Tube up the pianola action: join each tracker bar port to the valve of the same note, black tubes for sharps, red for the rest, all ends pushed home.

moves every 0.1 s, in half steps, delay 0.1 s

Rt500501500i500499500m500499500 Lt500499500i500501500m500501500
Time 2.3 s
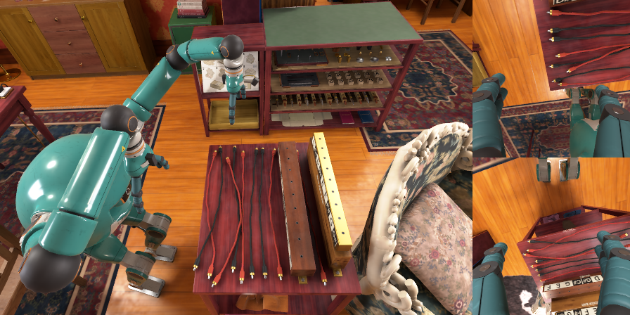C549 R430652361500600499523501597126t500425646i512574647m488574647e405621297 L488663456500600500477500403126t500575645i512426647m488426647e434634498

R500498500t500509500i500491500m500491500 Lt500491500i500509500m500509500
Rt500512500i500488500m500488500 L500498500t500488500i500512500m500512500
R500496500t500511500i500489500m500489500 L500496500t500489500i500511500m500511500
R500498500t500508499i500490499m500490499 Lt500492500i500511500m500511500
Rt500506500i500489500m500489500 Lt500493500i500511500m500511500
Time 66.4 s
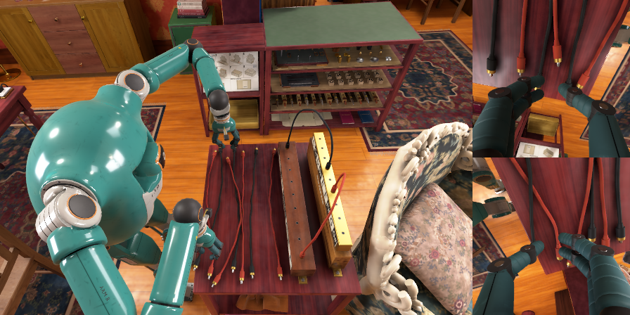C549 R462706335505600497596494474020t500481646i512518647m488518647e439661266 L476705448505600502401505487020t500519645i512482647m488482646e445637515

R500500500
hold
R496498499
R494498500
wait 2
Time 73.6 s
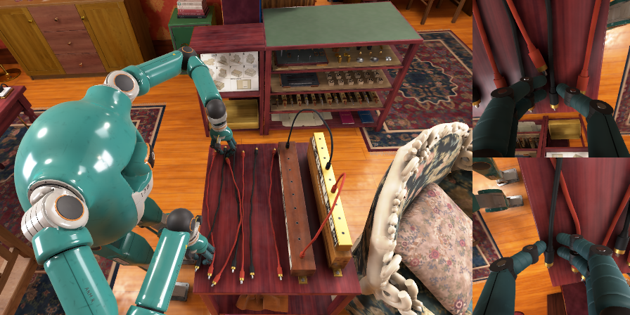C549 R455716335505600498599495485014t500484645i512515646m488516647e428664266 L472715448505600500402505518012t500516645i512486646m488487647e438644513

Rt500499500i500495500m500495500 Lt500495500i500505500m500505500
Ri500495500m500494500 Lt500499500i500505500m500501500
R500504500500500500500i500495500m500494500 Li500505500m500500499
Ri500495500m500494500 Li500506500
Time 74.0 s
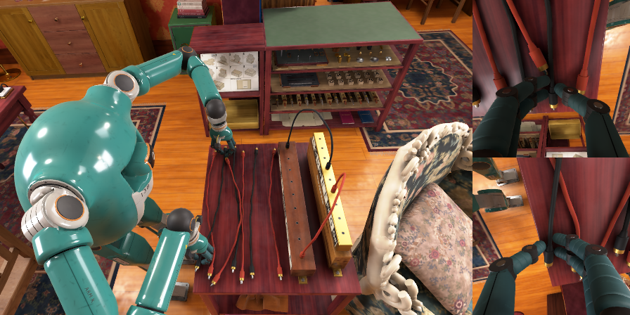C549 R455716335505600497599495485010t500483646i512510647m488511647e428664266 L472715448505600500402505518006t500513646i512490647m488489648e438644513

Ri500495500m500493500 Li500506500
Ri500494500m500493499 Li500507499
Ri500494500m500492499 Lt500495499i500505498m500504499
Rt500507498i500496498m500494497 Lt500486494i500510494m500510496
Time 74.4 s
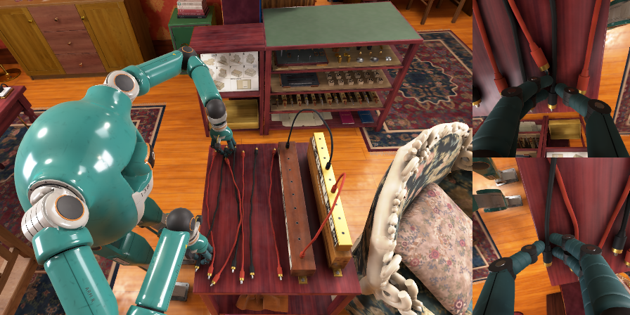C549 R455716334506600497599494485007t500482646i512505647m488508648e429664266 L473715448506600500402506518006t500515646i512494648m488489647e438644513

Rt500516494i500490494m500488494 Lt500479490i500516491m500516493
Rt500524489i500484491m500482491 Lt500477488i500518490m500517492
Rt500525488i500483490m500481490
Ri500484491
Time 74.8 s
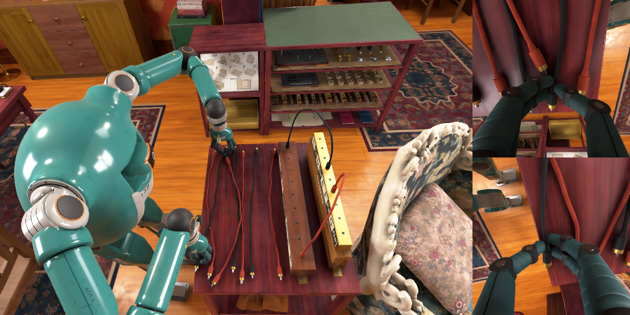C549 R455716335506600497599494485004t500483646i512503646m488506647e428664266 L473715448506600500402505518002t500513645i512495647m488491646e438644513

hold
Li500517491
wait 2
R506498500506500498500 L504498499494500502500
R515488502515500496500 L508488498485500500500
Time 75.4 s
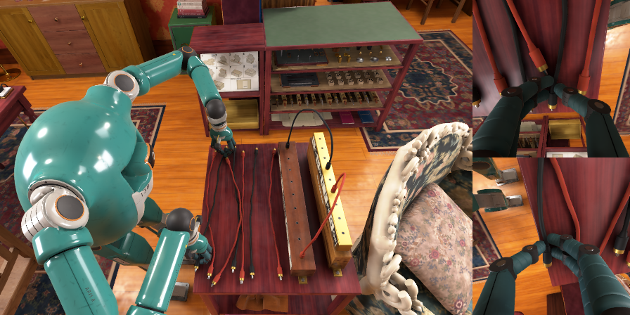C549 R455716335505600497599494486003t500484645i512502646m488506647e428664266 L473715448506600500402506518002t500513645i512495647m488491646e438644513

R534472503527502492500 L513474496473498500500e468468526
R549460503536504487500 L519466494460498499500
R561456501543504483500t500521491i500486493m500483492 L529460494449496498500
R571454500549504482500t500515494i500490495m500488495 L535458492444494495500
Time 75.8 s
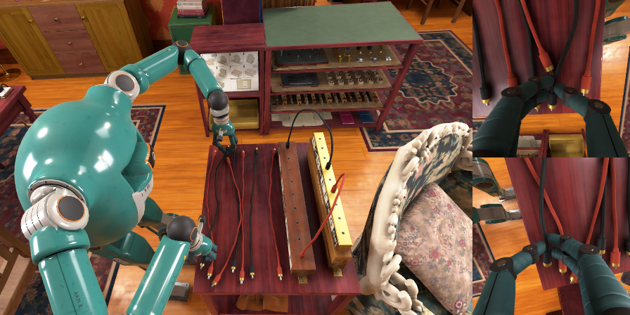C549 R461711336511598515598492483003t500484645i512502646m488506647e422659260 L476710446506598481402509516002t500513645i512496647m488491646e432639518

R579456500552504479500t500511496i500493497m500490496 L543458490444492493500t500481491i500515492m500514494
R581458499552506479500 L544462487444490493500t500487494i500511495m500509496
R575458499550510479500t500514495i500491496m500488495 L544468485443486491500t500490496i500508496m500507497
R566458499546512478500t500513495i500492496m500489495 L541472484445480489500t500489495i500509496
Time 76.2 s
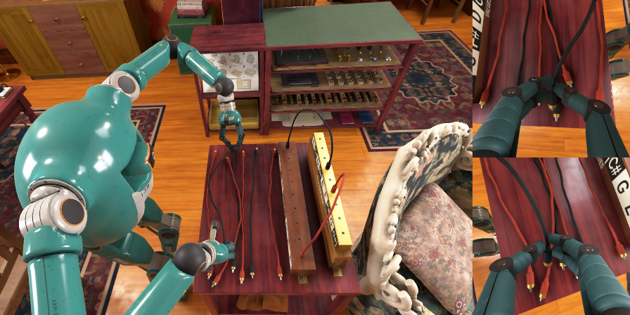C549 R478701337525583549596486475004t500484646i512503646m488506647e411655254 L484701443511582444402517505002t500513645i512496647m488491646e422636523

R554458499543516477500t500514494i500491495m500488494 L539478478449476488500t500486494i500511495m500510496
R544456500541518478500t500513495i500492496m500489495 L538484474450472487500t500487495i500510496m500509497
R537456500542520479500t500514495i500491496m500488495 L536486473452470487500t500488495i500509496m500508497
R534456503540522480500t500512496i500492497m500490496 L536486473455468488500t500486494i500511495m500510496
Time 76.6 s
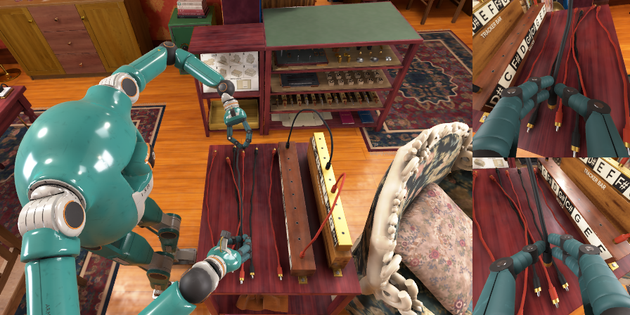C549 R491691337544557569589481460004t500484646i512503646m488506647e404662254 L494695438529553420405523480003t500513645i512495647m488490646e417645524

R534454503536524481500t500513495i500492496m500489495e477542513 L537486470457464489500t500489496i500508496m500507497
R536452502534524482500t500512495i500492496m500490495e487536514 L537486469460460491500t500487494i500510495m500509496
R538452503531526485500e498532515 L536486467464456492500t500489495i500509496m500508497
R539450505528528488500e505542526 L539484464469452494500t500489496
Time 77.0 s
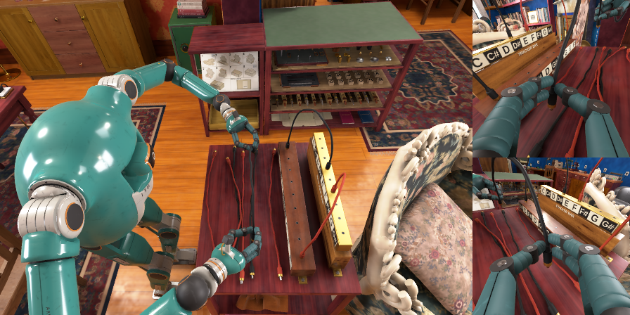C549 R500680338562529573578483440004t500484646i512503647m488507647e399671257 L502691432554523419416520449003t500513645i512495647m488490646e411663521

R540450509524528489500 L541484463474452495500t500487494i500510495m500509496
R546454509522528489500 L542484465476454497500t500489495i500509496m500508497e534548459
R561466516519526492500 L539490470480460497500
R573478522515520496500 L538494474487468498500t500487494i500510495m500509496
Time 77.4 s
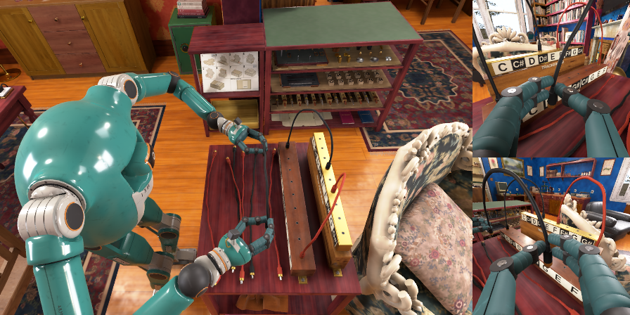C549 R509668340578510562563490423004t500484646i512503647m488507647e402684267 L512687425580505440440508420003t500513645i512495647m488490646e415674514

R588494529510514497500t500513495i500491496m500488495 L538502479491478498500t500489496i500509496m500508497
R597504534506508498500 L536506481494486500500
R602510541504506499500 L535506484496490501500
R603512541502506499500t500515494i500490495m500487494 L535508486496492501500
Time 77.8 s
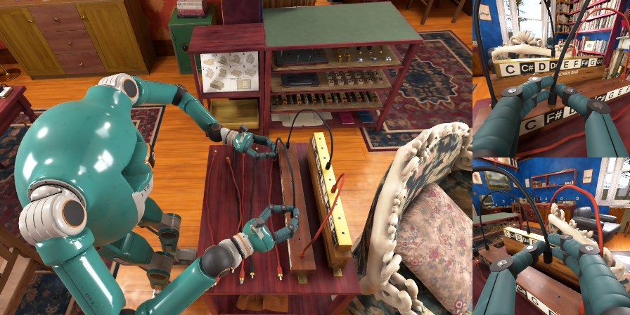C549 R528665346584503553554495416004t500484646i512503647m488507647e417694284 L520687420590500455455502411003t500513646i512495647m488490646e422683504

R602514541502506499500t500517492i500488494m500485493 L535510486496492501500
R597514539t500519491i500486493m500483492 L535510486498492501500
R580514533501504502500t500521490i500485492m500482491 L532510487498494501500
R563514523501504502500t500523489i500483491m500480490 L528512488498496501500
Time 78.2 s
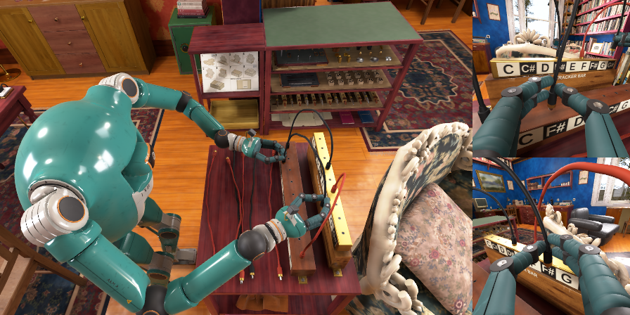C549 R550668354586502550550496414003t500484646i512503646m488507647e435691297 L528689417592499461461500408003t500513646i512495647m488490647e427687497

R540514515 L521510492500496500500
R521508508500502500500 L513506494
R507504502t500521490i500485492m500482491 L507504496
R502502499t500514494i500490495m500487494
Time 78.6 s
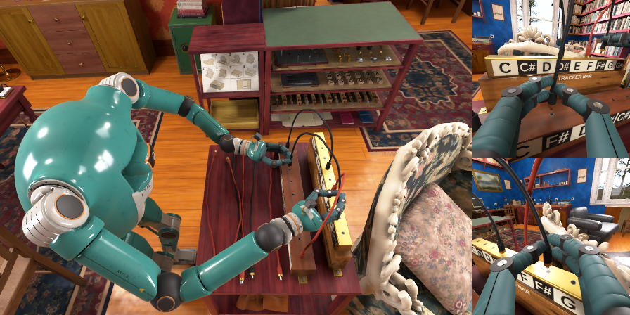C549 R560670358587502549549497413003t500484646i512503646m488506647e442688303 L533691415593499464464499407003t500513646i512495647m488490647e430689493

Rt500511496i500493497m500490496
R500500500
hold
hold
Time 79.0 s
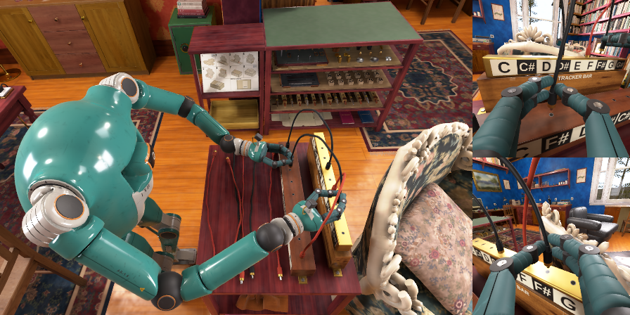C549 R560670358587502548548497413004t500484646i512503647m488507647e442688303 L533691415593499464464499407003t500513646i512495647m488490647e430689492

R500502500499500504500 L498504501499500502500
R500506500498500507500 L499508502497500503500
R501508502498500509500 L499510502497500503500
R501510504498500507500 L500512500497500503500
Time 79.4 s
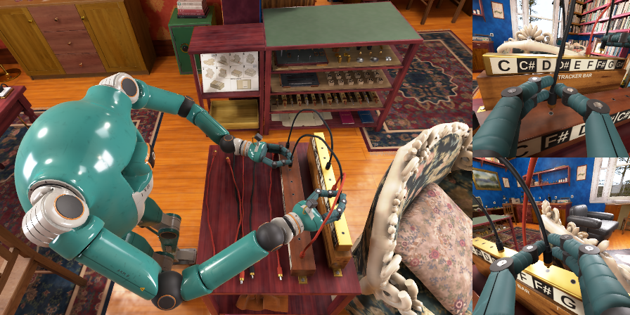C549 R560671358587505548549498413004t500484646i512503647m488507647e442688304 L533692415593500464464498407003t500513646i512495647m488490647e430689492

R503508503499500504500 L503510497
R505510503 L505508496
L504506499
R500506500 L500506500
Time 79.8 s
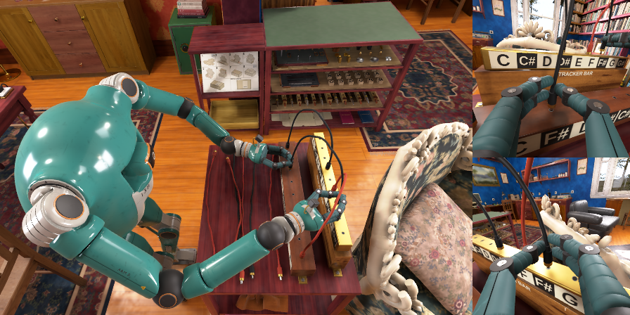C549 R561673359587508548549499413004t500484646i512503647m488507647e442688305 L534694415593501464464496407003t500513646i512495647m488490647e429690491

R500504500
L500504500
Lt500487494i500511495m500510496
Lt500485493i500513494m500512495
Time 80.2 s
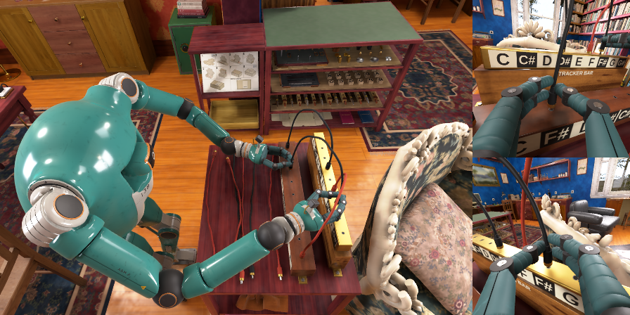C549 R561673359587508548549499413004t500484646i512503647m488507647e442688305 L534694415593501464464496407003t500513646i512495647m488490647e429691491

Lt500482491i500514493m500513494
L500504500t500479490i500517492m500515493
R500506500 L500508500t500478488i500518490m500517492
R500512500 L500512500501500502500
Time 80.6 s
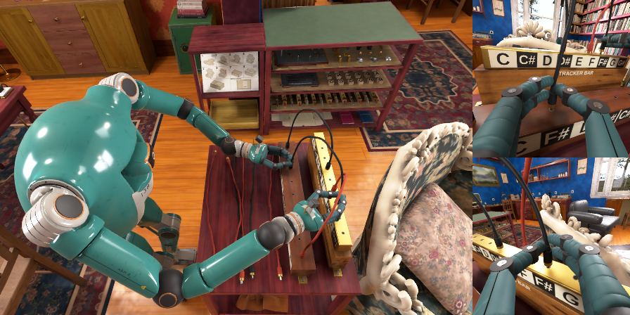C549 R561674359587508548549499413004t500484646i512503647m488507647e442688305 L534694415593500464464496407002t500513645i512495647m488491646e429691491

R502516499t500513495i500491496m500488495 L498516501
R501520498t500515494i500490495m500487494e500498492 L500520500
R501526498t500517492i500488494m500485493 L501528502
R503532497t500519491i500486493m500483492 L501534502
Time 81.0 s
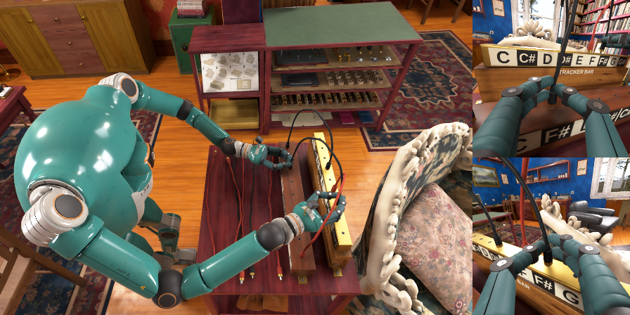C549 R561675359587507548549499413004t500484646i512503647m488507648e442687304 L534695415593500464464496407002t500512645i512495647m488491646e428691490

R506534498t500521490i500485492m500482491 L502532501
R505530496t500523488i500484491m500480490 L503532503
R503530495 L502530506
L500530506
